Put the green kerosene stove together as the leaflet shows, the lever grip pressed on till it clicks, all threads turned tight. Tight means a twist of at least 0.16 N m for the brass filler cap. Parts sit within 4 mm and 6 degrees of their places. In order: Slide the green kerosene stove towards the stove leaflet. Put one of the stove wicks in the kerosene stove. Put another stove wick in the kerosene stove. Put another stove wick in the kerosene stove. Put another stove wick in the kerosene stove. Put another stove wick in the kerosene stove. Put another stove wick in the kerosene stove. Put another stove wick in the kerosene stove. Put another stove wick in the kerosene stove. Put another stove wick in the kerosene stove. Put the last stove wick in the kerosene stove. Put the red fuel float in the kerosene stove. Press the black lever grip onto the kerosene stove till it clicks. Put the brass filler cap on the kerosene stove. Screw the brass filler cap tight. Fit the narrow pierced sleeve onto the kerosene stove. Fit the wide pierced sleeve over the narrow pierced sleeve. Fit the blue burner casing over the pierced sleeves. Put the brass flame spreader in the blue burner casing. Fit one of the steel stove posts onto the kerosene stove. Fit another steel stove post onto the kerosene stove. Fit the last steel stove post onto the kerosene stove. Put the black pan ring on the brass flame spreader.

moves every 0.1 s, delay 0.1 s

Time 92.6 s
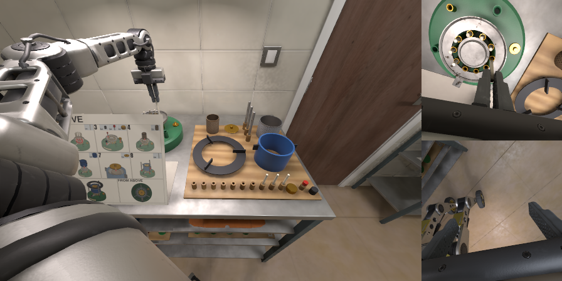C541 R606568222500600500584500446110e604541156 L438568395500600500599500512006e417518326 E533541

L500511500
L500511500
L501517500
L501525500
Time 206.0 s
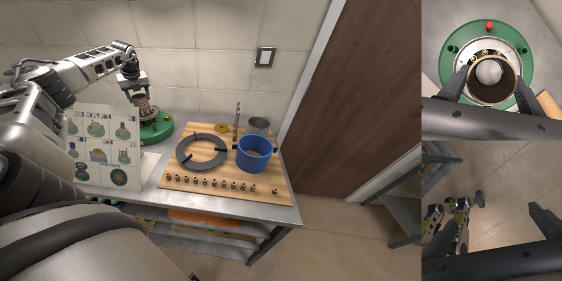C541 R606568222500600500584500446110e604541156 L413573410483594530587500550080e410527323 E533541

hold
L500493500
L500481500
L509473499
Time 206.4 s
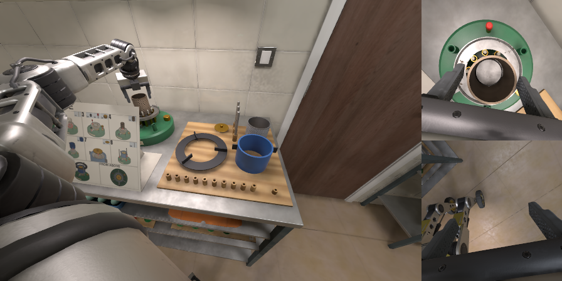C541 R606568222500600500584500446110e604541156 L413571410483594530587500550082e410527322 E533541

L525471497
L541477495500504501500
L550487495501511501500e505493502
L554495494502515501500
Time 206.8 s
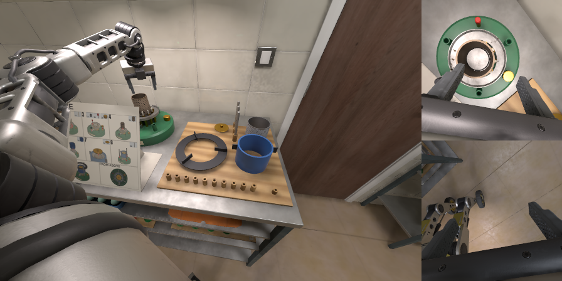C541 R606568222500600500584500446110e604541156 L425560408483594531589501546082e412524324 E533541

L555499494502515501500
L557502494502514500528
L557503494502513500500
L557502494502513500500
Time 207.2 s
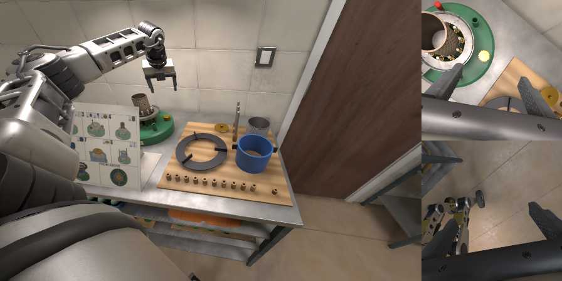C541 R606568222500600500584500446110e604541156 L449560406490592537597501526103e415523326 E533541

L557502494502512500500
L557503494502511500500
L557503494501510500500
L556503493501510500500e527495509
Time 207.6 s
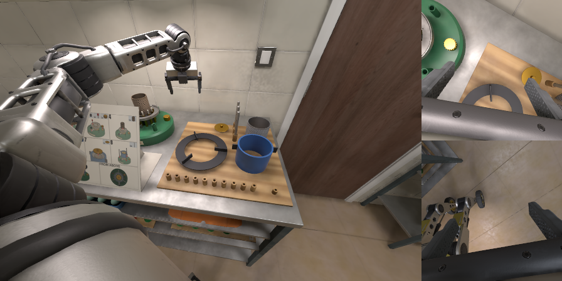C541 R606568222500600500584500446110e604541156 L473561403496591541600501509110e423522330 E533541

L556503493502510499500
L557503493502511499500
L557504494502513500500
L557503494502514500500
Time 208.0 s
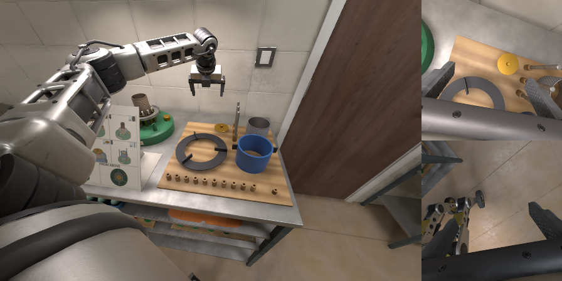C541 R606568222500600500584500446110e604541156 L497563400503590543600500493110e436521334 E533541

L557502493502514499500
L557502493503513499500
L557503493503513499500
L557503493502513499500
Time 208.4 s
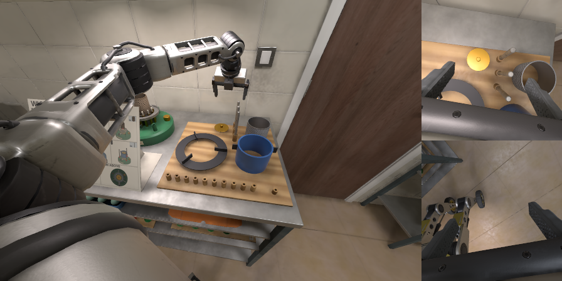C541 R606568222500600500584500446110e604541156 L525564397513588545596500471110e456522336 E533541

L557504493502513499500
L555510493502513499500
L550521494502513499500
L540533495502510499500
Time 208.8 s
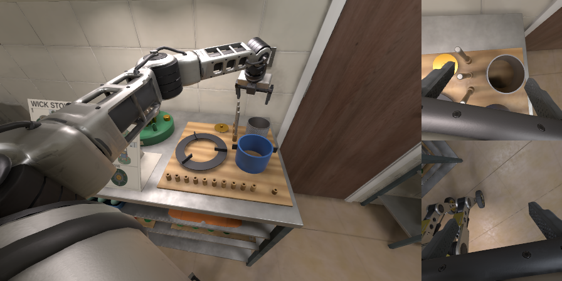C541 R606568222500600500584500446110e604541156 L546567395522587543589500455110e470524334 E533541

L527543497
L515545499
L507539500
L502525500
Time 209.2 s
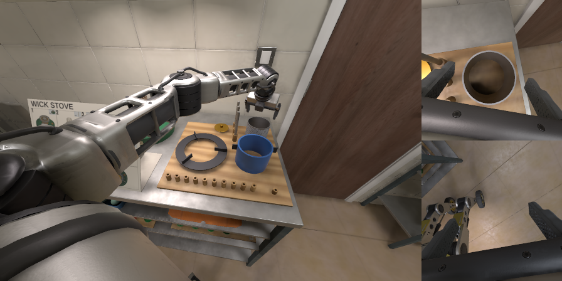C541 R606568222500600500584500446110e604541156 L556585393525587543586500449110e481532331 E533541

L500511500
hold
hold
L500509500
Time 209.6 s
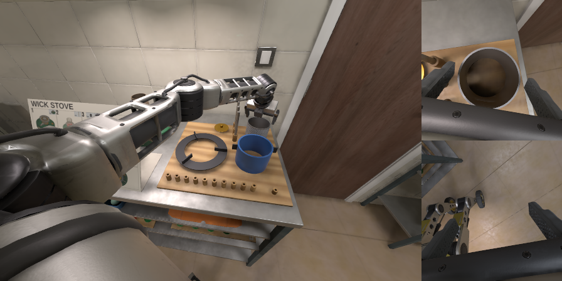C541 R606568222500600500584500446110e604541156 L556589393525587543586500449110e483536330 E533541

L500518500
L500522500
L500519500
L500511500
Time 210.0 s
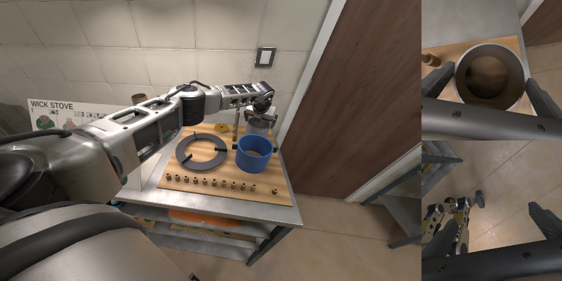C541 R606568222500600500584500446110e604541156 L556596393525587543586500450110e483539329 E533541

L500504500
hold
L500500500500500500489
hold
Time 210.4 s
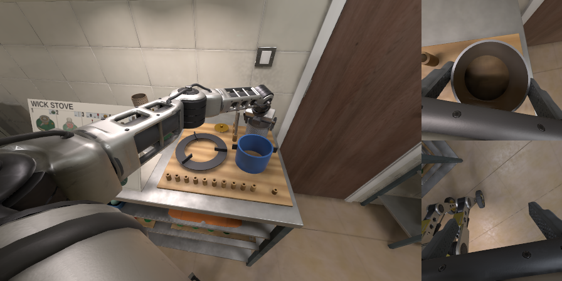C541 R606568222500600500584500446110e604541156 L556598393525587543586500450110e484540329 E533541

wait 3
L500500500500500500490
L500498500
L500487500
L499473501
L499459500
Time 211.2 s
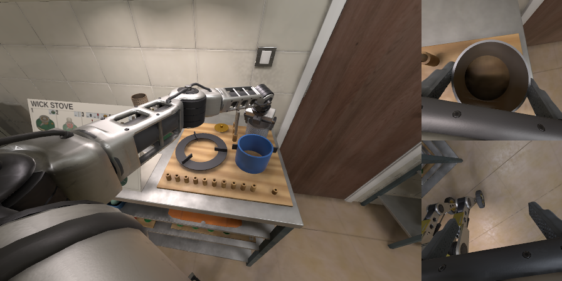C541 R606568222500600500584500446110e604541156 L556596393525587543586500450106e484539329 E533541

L498450500
L497445500
L495445501
L492445501
